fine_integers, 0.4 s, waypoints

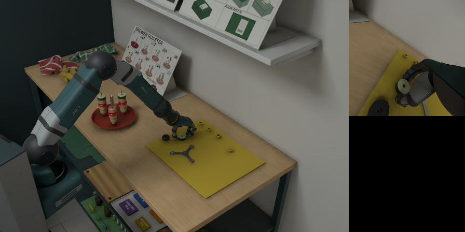R 647 -152 24, 5 11 -99, 90 -44 0, 48, tips 15 15 124, 24 78 125, 6 79 125. Base. Camera -461 -941 1081, 66 49 -57, 60 -80 0
64729,-15158,2431,-26016,-16302,-1596,4816,1467,1507,12430,2408,7789,12492,596,7858,12531,0,0,0

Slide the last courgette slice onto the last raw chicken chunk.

64721,-15155,2452,-25993,-16312,-1613,3387,1475,2233,12436,2408,7016,12493,593,6987,12531,1,4,1
